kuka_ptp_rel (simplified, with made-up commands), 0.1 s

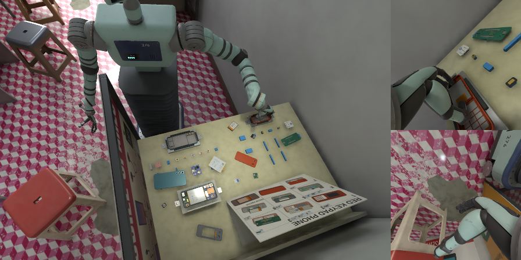R joints -11 18 7 38 -35 29 -106, 185 -491 469, 81 -51 -27, 3 50 -87, 81, tips 13 -10 103, 18 89 104, 3 90 105. L joints -10 56 21 104 66 -125 142, 298 633 835, 7 2 -100, 26 -96 0, 27, tips 14 -13 91, 13 -67 92, 5 -38 54. Torso joints 230. Base. Camera 796 186 1759, -42 7 -91, 4 100 6

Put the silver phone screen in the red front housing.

L: GRIP(11.7)
